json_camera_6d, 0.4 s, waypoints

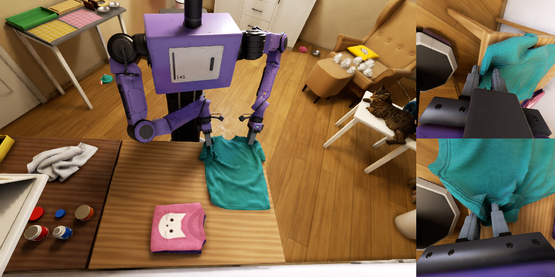R 1 21 1028, 13 90 41, 14 40 -91, 24. L 239 15 1065, -17 89 42, 7 43 -90, 26. Base. Camera 883, 10 -56 -82
{"right": {"position": [0.001, 0.021, 1.028], "rotation": [0.982, -0.177, 0.069, 0.136, 0.398, -0.907], "gripper": 0.024}, "left": {"position": [0.239, 0.015, 1.065], "rotation": [0.984, 0.121, 0.134, 0.069, 0.432, -0.899], "gripper": 0.026}, "base": [0.000, 0.000, 0.000]}

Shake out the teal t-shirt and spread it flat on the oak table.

{"right": {"position": [-0.001, 0.012, 1.029], "rotation": [0.982, -0.177, 0.064, 0.133, 0.413, -0.901], "gripper": 0.026}, "left": {"position": [0.241, 0.006, 1.063], "rotation": [0.984, 0.121, 0.134, 0.070, 0.430, -0.900], "gripper": 0.026}, "base": [0.000, 0.000, 0.000]}
